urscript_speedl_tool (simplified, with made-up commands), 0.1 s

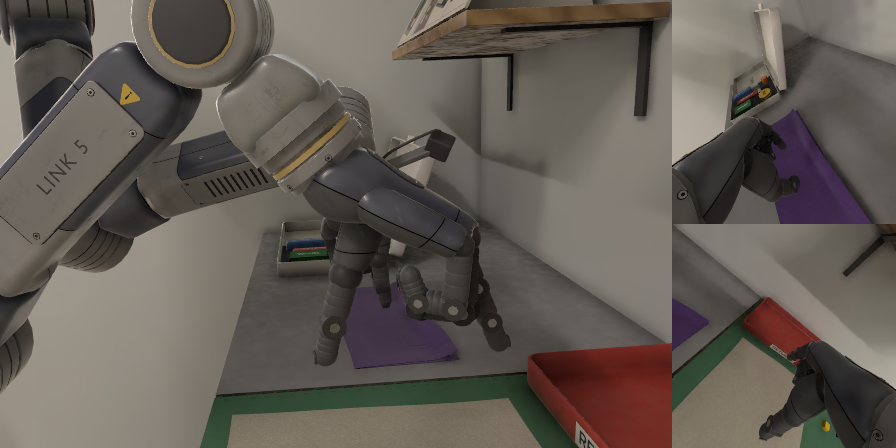R 44 162 348, 0 100 0, 100 0 7, 72, tips 15 -12 123, 15 106 124, 6 44 74, -10 40 66, -21 39 60. L 45 231 659, 17 98 2, 7 0 -100, 28, tips 15 -17 124, 15 -76 125, 6 -43 74, -10 -40 66, -22 -39 59. Base. Camera 274, -1 22 98, 100 5 0

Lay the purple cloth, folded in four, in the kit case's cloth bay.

right: speedl(in_tool([0.000, 0.000, 0.000, 0.00, 0.00, 0.00]), a=5)
right: rq_move(64)
right: set_thumb([0.000, 0.000, 0.000])
right: set_index([0.000, 0.000, 0.000])
right: set_middle([0.000, 0.000, 0.000])
right: set_ring([0.000, 0.000, 0.000])
right: set_little([0.000, 0.000, 0.000])
left: speedl(in_tool([-0.006, 0.002, 0.007, 0.00, 0.00, 0.00]), a=5)
left: rq_move(180)
left: set_thumb([0.000, 0.000, 0.000])
left: set_index([0.000, 0.000, 0.000])
left: set_middle([0.000, 0.000, 0.000])
left: set_ring([0.000, 0.000, 0.000])
left: set_little([0.000, 0.000, 0.000])
set_base([0.000, 0.000, 0.00])
